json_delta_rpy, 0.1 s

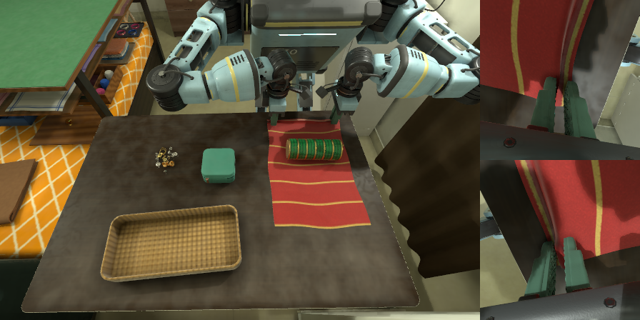R 332 -89 13, 0 1 -100, 100 -1 0, 11. L 327 119 13, 0 0 -100, -100 2 0, 11. Base. Camera 887 -181 604, -55 -3 -84, -2 100 -2

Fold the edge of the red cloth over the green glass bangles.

{"right": {"position": {"x": 1.3, "y": -0.2, "z": 0.0}, "rotation": {"roll": 0.0, "pitch": -0.2, "yaw": -0.2}, "grip": 0.07}, "left": {"position": {"x": 1.5, "y": 0.4, "z": 0.0}, "grip": 0.07}}
